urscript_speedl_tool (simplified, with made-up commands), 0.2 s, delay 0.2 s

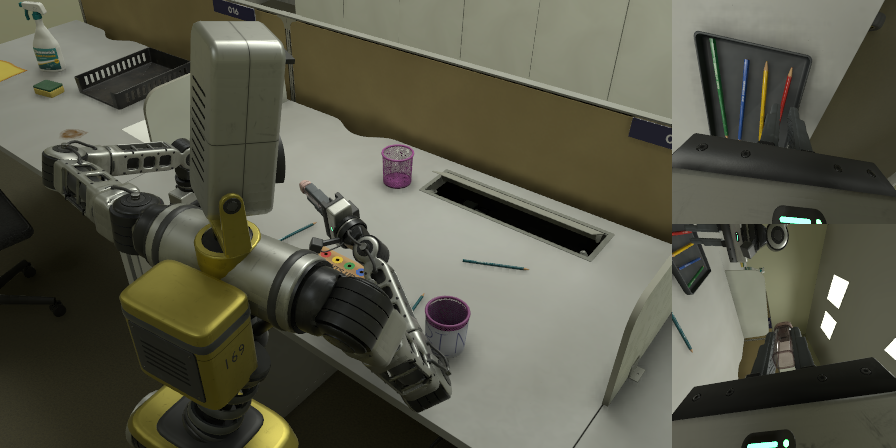R -81 818 1223, -58 -18 79, -7 -96 -27, 21. L -380 994 1359, 0 100 0, -62 0 -79, 12. Base. Camera 1053, -2 59 80, 100 4 0

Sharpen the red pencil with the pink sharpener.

right: speedl(in_tool([0.000, 0.000, 0.000, 0.00, 0.00, 0.00]), a=5)
right: rq_move(227)
left: speedl(in_tool([0.000, -0.002, 0.080, 0.00, 0.00, 0.00]), a=5)
left: rq_move(227)
set_base([0.000, 0.000, 0.00])
